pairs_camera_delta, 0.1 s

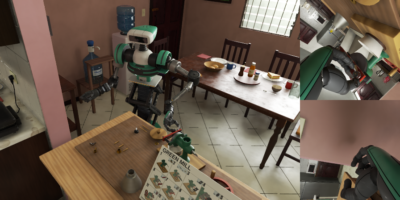R -491 -13 1605, -16 42 -90, -94 22 27, 19, tips 17 23 106, 17 70 107, 6 44 74, -10 40 66, -22 39 59. L 171 187 1397, 59 44 -68, 79 -50 36, 24, tips 18 -27 125, 23 -66 126, 6 -66 125, -10 -40 66, -22 -39 60. Base. Camera 1026, 4 -85 -52

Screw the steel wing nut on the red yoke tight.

R: position x=+0 y=+0 z=+0 thumb thumb_x=+0 thumb_y=+0 thumb_z=+1 middle middle_x=+0 middle_y=+0 middle_z=+0 little little_x=+0 little_y=+0 little_z=+0 | L: position x=-1 y=+1 z=-1 rotation rx=+5.7 ry=+4.0 rz=-6.1 grip=-2 thumb thumb_x=-3 thumb_y=-1 thumb_z=+0 index index_x=+1 index_y=+1 index_z=-1 middle middle_x=+0 middle_y=-1 middle_z=+0 ring ring_x=+0 ring_y=+0 ring_z=+0 little little_x=+0 little_y=+0 little_z=+0 | base forward=+0 left=+0 turn_left=+0.0
